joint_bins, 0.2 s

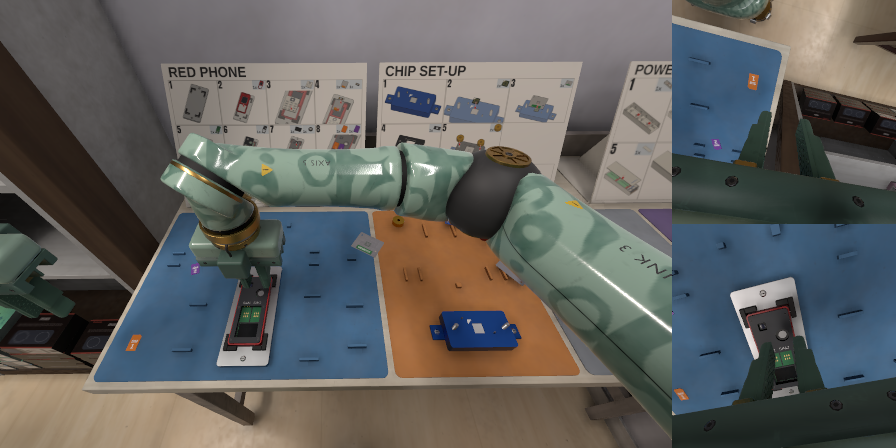R joints 94 -10 -88 83 -134 113 55, 403 131 65, 1 0 -100, 1 -100 0, 21. L joints 127 92 -110 135 135 -118 84, 331 379 117, -1 0 -100, -2 100 0, 28. Torso joints 269. Base. Head 0 48. Camera 175 1 450, 67 0 -74, 0 -100 0

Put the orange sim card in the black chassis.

137 144 136 152 130 141 126 48 128 127 128 128 128 128 128 64 128 128 128 128 128 128
